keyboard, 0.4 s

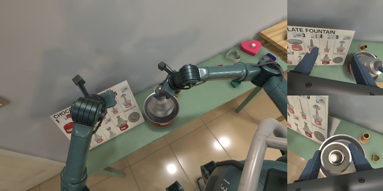R -6 623 387, -52 82 25, 43 1 90, 56. L -217 491 288, -17 77 62, 96 -1 27, 68. Base. Camera 918, -11 86 50, 99 13 0

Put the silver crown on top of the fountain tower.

R> d4 r5 s2 z22
